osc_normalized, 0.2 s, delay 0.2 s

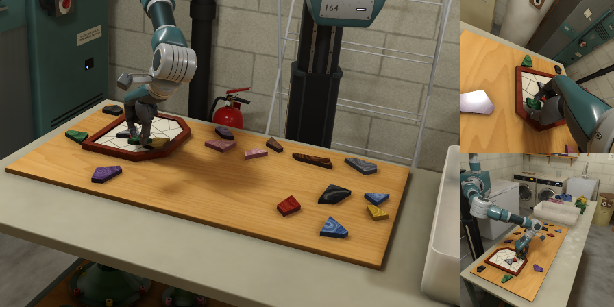R 464 -481 60, -1 0 -100, -79 -61 1, 10, tips 15 29 125, 15 63 126, 7 44 68, -10 42 60, -22 40 55. Base. Camera 1779 -362 656, -90 6 -43, 3 100 7

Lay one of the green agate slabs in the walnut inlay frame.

[0.001, 0.004, -0.024, 0.004, -0.010, 0.007, 1.00, 0.000, 0.000, 0.000, 0.000, 0.000, 0.000, 0.000, 0.000, 0.000, 0.000, 0.000, 0.000, 0.000, 0.000, 0.000, 0.000, 0.000, 0.000]
